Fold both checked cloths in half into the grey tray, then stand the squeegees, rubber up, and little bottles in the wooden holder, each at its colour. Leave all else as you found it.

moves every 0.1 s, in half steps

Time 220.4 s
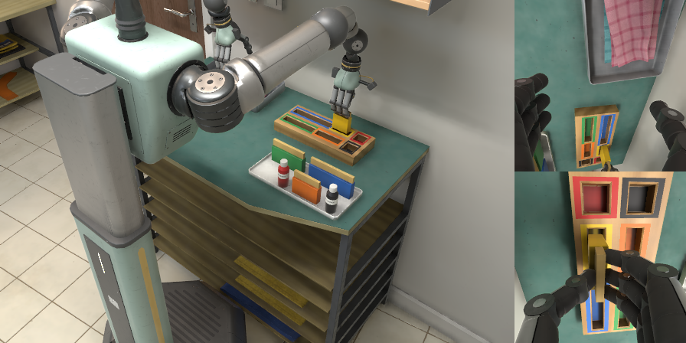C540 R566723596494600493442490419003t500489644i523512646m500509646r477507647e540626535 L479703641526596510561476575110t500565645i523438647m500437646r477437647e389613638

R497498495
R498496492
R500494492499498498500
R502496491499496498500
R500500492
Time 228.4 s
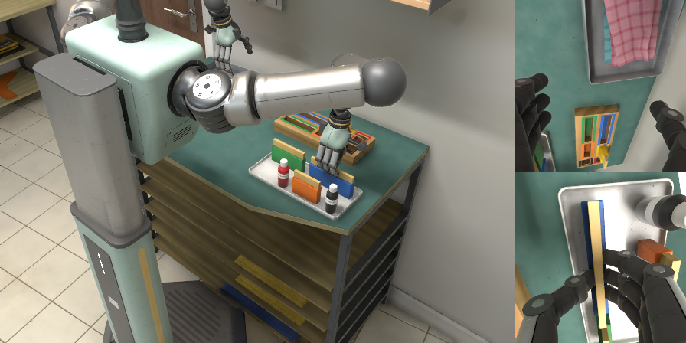C540 R550730531494600494435492424003t500488644i523509646m500508646r477508646e559625470 L480703641526596510561476575110t500565645i523438647m500437646r477437647e389613638

hold
hold
R498478499
R498456499e495476495
R496432501
R496414507
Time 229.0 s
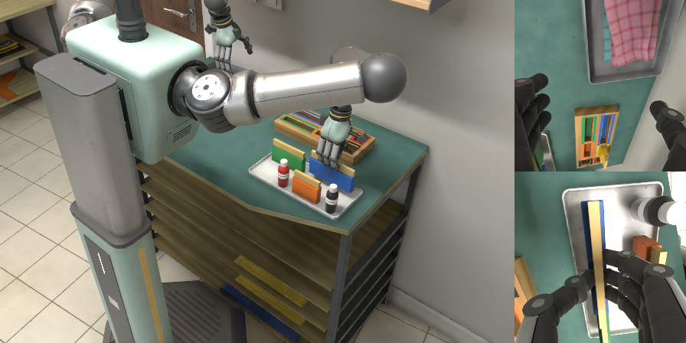C540 R550722531494600494435492424003t500488644i523509646m500508646r477508646e558621468 L480703641526596510561476575110t500565645i523438647m500437646r477437647e389613638

R489406528
R482418548
R476454573e492462577
R469492593e491474604
R467510602e489490615
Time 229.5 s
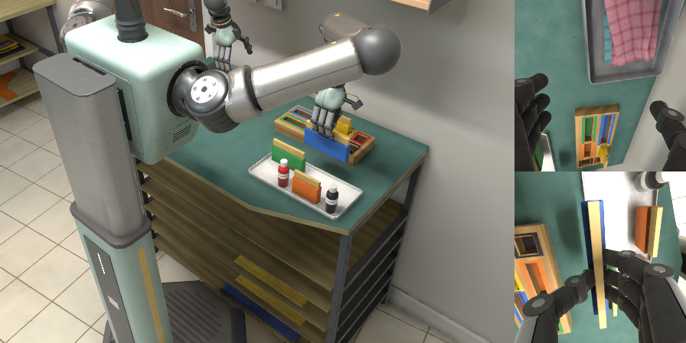C540 R546707547495600493435491424003t500488644i523509646m500508646r477508646e556611482 L480703641526596510561476575110t500565645i523438647m500437646r477437647e389613638

R467514600e485498607
R466514598
R467512594
R468512596502498499500
R469512600
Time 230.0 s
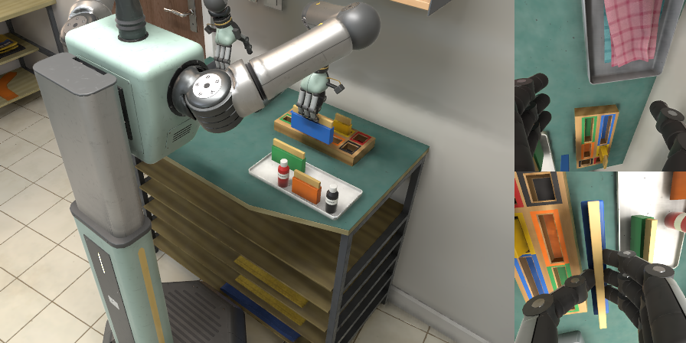C540 R538711572494600493436491424003t500488644i523509646m500508646r477508646e550613511 L480703641526596510561476575110t500565645i523438647m500437646r477437647e389613638

R470514597
R475514598
R494512595
R517512593
R535512578
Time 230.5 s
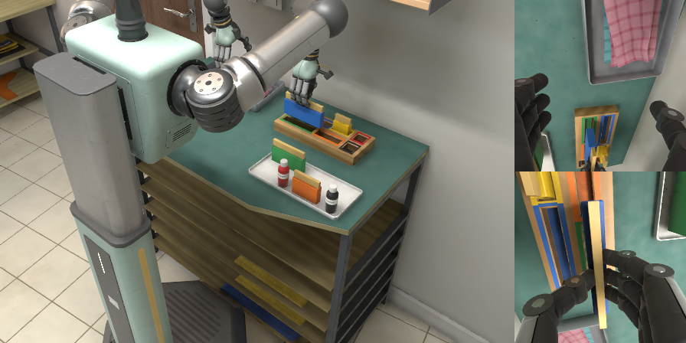C540 R535716602494600493436491423003t500488644i523509646m500508646r477508646e537619536 L479703641526596510561476575110t500565645i523438647m500437646r477437647e389613638

R546512564
R538510542
R525510522501500498500
R513504509
hold
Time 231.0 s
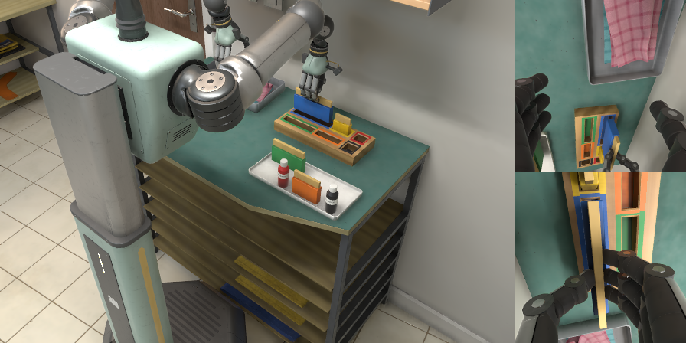C540 R543720614495600493436491423003t500488644i523509646m500508646r477508646e526626548 L479703641526596509561476575110t500565645i523438647m500437646r477437647e389613638

hold
hold
hold
Rt500526485i500485492m500484492r500484492
R500498494
R502498491
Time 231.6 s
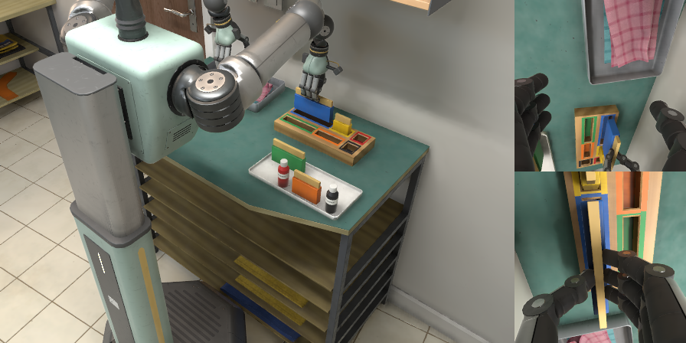C540 R544720614495600493436492423003t500488644i523508646m500508646r477508646e526626548 L479703641526596509561476575110t500565645i523438647m500437646r477437647e389613638

R500498492
hold
R498498494
hold
R499498496
R499502496501500502500
